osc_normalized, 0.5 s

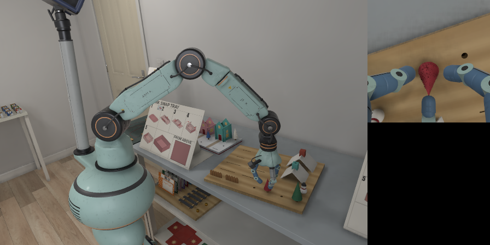R 376 -431 65, 0 0 -100, 62 79 0, 39, tips 0 -26 146, 24 14 146, -24 14 147. Base. Camera -400 -899 701, 59 72 -38, 74 -66 -10

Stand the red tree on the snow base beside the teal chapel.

[0.001, -0.001, -0.084, 0.000, 0.000, 0.000, 0.69, 0.000, 0.047, 0.000, -0.032, -0.017, 0.000, 0.034, -0.018, 0.000, 0.000, 0.000, 0.000]
